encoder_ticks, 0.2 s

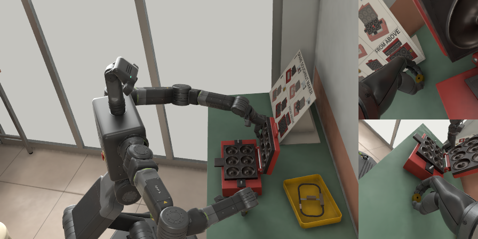R joints 72 88 -83 104 118 -52 -62, 388 -385 19, 0 0 -100, 45 89 0, 20, tips 16 30 124, 24 65 125, 6 66 124, -10 40 61, -21 40 55. L joints 77 5 -73 57 45 -61 37, 660 -30 21, 0 0 -100, -96 29 0, 20, tips 16 -31 124, 23 -65 125, 6 -66 125, -10 -40 61, -21 -39 55. Torso joints 235. Base. Camera -36 -1360 1372, 17 76 -62, 94 -31 -12
2862,3044,1105,3232,3396,1462,1342,20,16,30,124,24,65,125,6,66,124,-10,40,61,-21,40,55,2921,2105,1221,2698,2557,1352,2471,20,16,-31,124,23,-65,125,6,-66,125,-10,-40,61,-21,-39,55,235,0,0,2048

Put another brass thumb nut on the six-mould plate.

2875,3053,1120,3240,3394,1439,1358,5,16,45,118,23,57,123,6,57,121,-10,40,59,-21,40,54,2933,2107,1227,2709,2563,1334,2471,5,17,-48,118,22,-55,122,5,-56,121,-10,-40,59,-21,-39,54,235,0,0,2048
